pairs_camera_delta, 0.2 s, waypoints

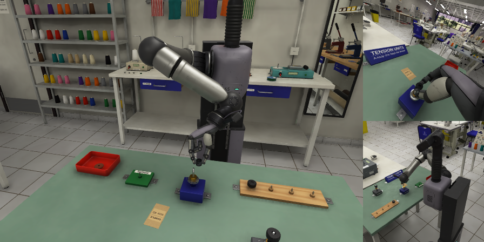R 51 115 649, -2 100 -9, -100 -2 -1, 5, tips 13 27 104, 13 51 106, 6 37 52, -8 36 47. Base. Camera 501, 0 -91 -42

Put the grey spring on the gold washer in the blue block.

position x=-17 y=+8 z=+4 rotation rx=+0.1 ry=+2.1 rz=+1.0 grip=-5 thumb thumb_x=+1 thumb_y=+8 thumb_z=-3 index index_x=+1 index_y=-8 index_z=-2 middle middle_x=+0 middle_y=+0 middle_z=+0 ring ring_x=+0 ring_y=+0 ring_z=+0 | base forward=+0 left=+0 turn_left=+0.0
